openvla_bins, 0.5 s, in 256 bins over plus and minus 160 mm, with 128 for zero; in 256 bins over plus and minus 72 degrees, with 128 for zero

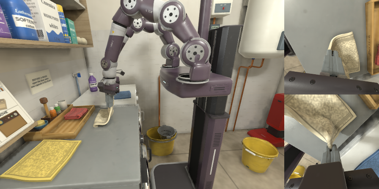R -196 -3 877, 4 94 34, -80 -17 58, 4. L -180 56 703, -8 94 33, -92 -19 34, 3. Base. Camera 416, -4 -94 -34

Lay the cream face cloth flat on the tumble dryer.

171 169 145 128 128 128 0 171 169 144 129 130 121 0 128 128 128
